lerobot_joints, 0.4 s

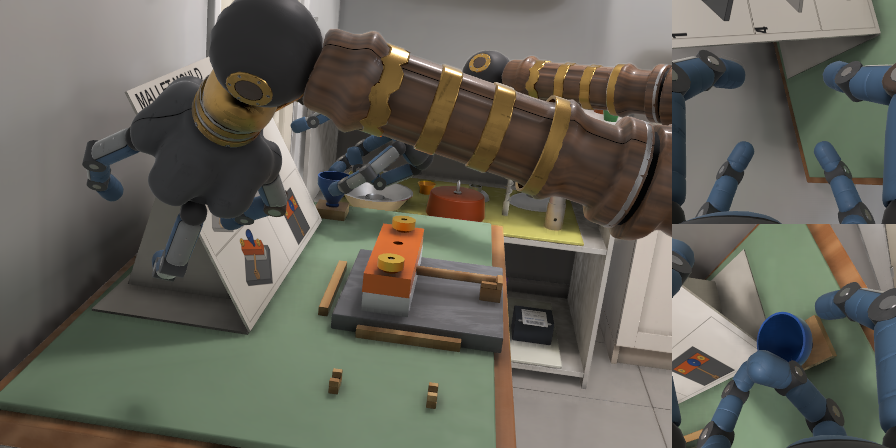R joints 24 12 -11 74 43 -50 124, 804 -286 74, 70 34 -63, -57 -27 -78, 66, tips 0 -105 179, 50 0 179, 0 -20 129, -50 0 179. L joints 26 8 -6 96 42 -77 13, 731 284 191, 59 -47 -65, -76 -60 -25, 99, tips 0 59 179, 59 0 179, 0 -59 179, -59 0 179. Torso joints 578. Camera 249 994 470, 38 -87 -32, -90 -42 8
{"right_j1.pos": 23.5, "right_j2.pos": 12.2, "right_j3.pos": -10.7, "right_j4.pos": 73.6, "right_j5.pos": 42.5, "right_j6.pos": -49.6, "right_j7.pos": 124.5, "right_grip.pos": 34, "right_thumb_x.pos": 0.0, "right_thumb_y.pos": -105.4, "right_thumb_z.pos": 178.7, "right_index_x.pos": 50.1, "right_index_y.pos": 0.3, "right_index_z.pos": 179.3, "right_middle_x.pos": 0.1, "right_middle_y.pos": -20.1, "right_middle_z.pos": 128.9, "right_ring_x.pos": -49.6, "right_ring_y.pos": 0.3, "right_ring_z.pos": 178.9, "left_j1.pos": 26.0, "left_j2.pos": 7.7, "left_j3.pos": -6.4, "left_j4.pos": 96.4, "left_j5.pos": 42.4, "left_j6.pos": -76.5, "left_j7.pos": 12.5, "left_grip.pos": 50, "left_thumb_x.pos": 0.0, "left_thumb_y.pos": 59.0, "left_thumb_z.pos": 179.0, "left_index_x.pos": 58.8, "left_index_y.pos": 0.4, "left_index_z.pos": 178.9, "left_middle_x.pos": 0.0, "left_middle_y.pos": -59.1, "left_middle_z.pos": 178.7, "left_ring_x.pos": -58.9, "left_ring_y.pos": 0.4, "left_ring_z.pos": 178.6, "t1.pos": 578.0}

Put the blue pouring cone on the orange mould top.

{"right_j1.pos": 23.5, "right_j2.pos": 12.2, "right_j3.pos": -10.7, "right_j4.pos": 73.6, "right_j5.pos": 42.5, "right_j6.pos": -49.6, "right_j7.pos": 124.5, "right_grip.pos": 31, "right_thumb_x.pos": 0.0, "right_thumb_y.pos": -105.3, "right_thumb_z.pos": 178.7, "right_index_x.pos": 45.1, "right_index_y.pos": 0.3, "right_index_z.pos": 180.3, "right_middle_x.pos": 0.1, "right_middle_y.pos": -25.3, "right_middle_z.pos": 114.3, "right_ring_x.pos": -44.6, "right_ring_y.pos": 0.3, "right_ring_z.pos": 179.9, "left_j1.pos": 26.0, "left_j2.pos": 7.7, "left_j3.pos": -6.5, "left_j4.pos": 96.4, "left_j5.pos": 42.4, "left_j6.pos": -76.5, "left_j7.pos": 12.5, "left_grip.pos": 51, "left_thumb_x.pos": 0.0, "left_thumb_y.pos": 58.9, "left_thumb_z.pos": 179.0, "left_index_x.pos": 59.0, "left_index_y.pos": 0.3, "left_index_z.pos": 178.9, "left_middle_x.pos": 0.5, "left_middle_y.pos": -59.6, "left_middle_z.pos": 178.6, "left_ring_x.pos": -59.2, "left_ring_y.pos": 0.2, "left_ring_z.pos": 178.5, "t1.pos": 578.0}
